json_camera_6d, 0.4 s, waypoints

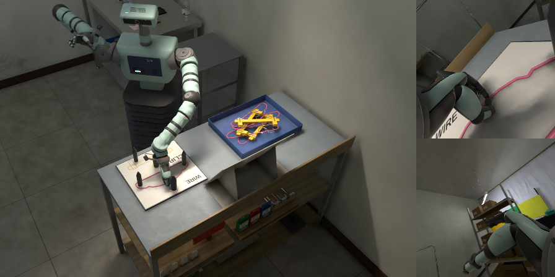R -571 -423 1772, 48 66 -58, -73 -7 -68, 81, tips 13 -10 103, 18 89 104, 3 90 105. L -212 231 1939, -3 77 63, -45 -58 68, 0, tips 15 -30 90, 16 -45 92, 5 -38 53. Base. Camera 2349, 2 -72 -69
{"right": {"position": [-0.571, -0.423, 1.772], "rotation": [0.486, -0.751, -0.447, -0.733, -0.071, -0.677], "gripper": 0.081, "thumb": [0.013, -0.010, 0.103], "index": [0.018, 0.089, 0.104], "middle": [0.003, 0.090, 0.105]}, "left": {"position": [-0.212, 0.231, 1.939], "rotation": [-0.891, 0.264, -0.368, -0.452, -0.576, 0.681], "gripper": 0.000, "thumb": [0.015, -0.030, 0.090], "index": [0.016, -0.045, 0.092], "middle": [0.005, -0.038, 0.053]}, "base": [0.000, 0.000, 0.000]}

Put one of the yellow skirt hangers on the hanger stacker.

{"right": {"position": [-0.571, -0.423, 1.772], "rotation": [0.486, -0.751, -0.447, -0.732, -0.071, -0.677], "gripper": 0.081, "thumb": [0.013, -0.010, 0.103], "index": [0.018, 0.089, 0.104], "middle": [0.003, 0.090, 0.105]}, "left": {"position": [-0.212, 0.231, 1.939], "rotation": [-0.891, 0.264, -0.368, -0.452, -0.576, 0.681], "gripper": 0.009, "thumb": [0.015, -0.024, 0.091], "index": [0.015, -0.054, 0.092], "middle": [0.005, -0.038, 0.058]}, "base": [0.000, 0.000, 0.000]}
